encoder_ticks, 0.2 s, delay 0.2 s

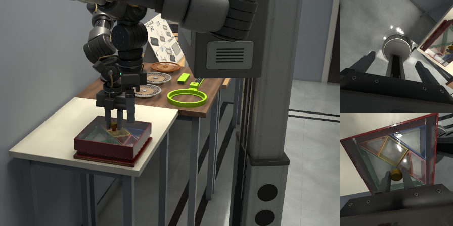R joints 68 36 -111 120 -68 -32 101, 338 -240 93, 0 -1 -100, -94 35 0, 29. L joints 104 -1 -112 141 -65 -7 -133, 291 77 284, 0 0 -100, 0 -100 0, 110. Torso joints 884. Camera 327 1362 821, -10 -91 -39, -99 10 2
2821,2461,784,3412,1270,1684,3202,29,3234,2041,777,3651,1308,1966,537,110,884

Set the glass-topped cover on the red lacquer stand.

2808,2460,784,3395,1283,1677,3183,0,3234,2040,777,3651,1308,1966,538,110,884
